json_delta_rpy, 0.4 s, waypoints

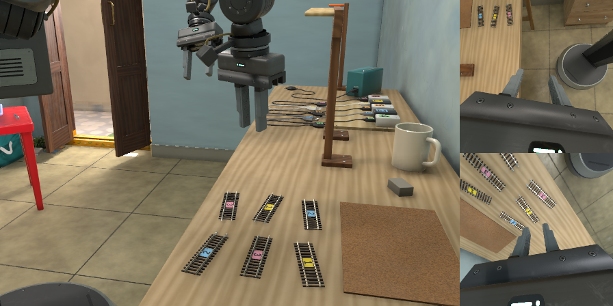R 415 -520 167, 10 5 -99, -34 94 2, 26. L 479 -148 196, -30 -47 -83, -61 76 -21, 52. Camera 24 -1162 376, 45 83 -33, 88 -47 0

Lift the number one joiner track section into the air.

{"right": {"position": {"x": -2.8, "y": -23.1, "z": -55.2}, "rotation": {"roll": 1.1, "pitch": -3.4, "yaw": 10.4}}, "left": {"position": {"x": 14.3, "y": -62.4, "z": -38.1}, "rotation": {"roll": -10.0, "pitch": 15.5, "yaw": 16.8}}}
